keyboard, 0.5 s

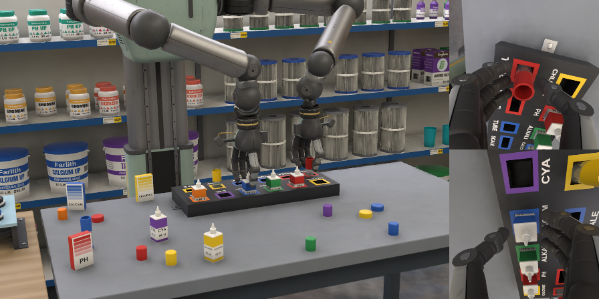R 53 532 1713, 0 100 0, -32 0 95, 44, tips 0 -30 145, 23 31 147, 0 32 147, -23 31 147. L 245 538 1868, 1 100 1, 47 1 -88, 36, tips 0 27 146, 23 -25 147, 0 -26 147, -23 -24 147. Base. Camera 608, -1 25 97, 100 3 0

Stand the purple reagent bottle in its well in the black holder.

R> a56 r56 s62 q4 L> d1 r49 k1 middle 0 1 -1
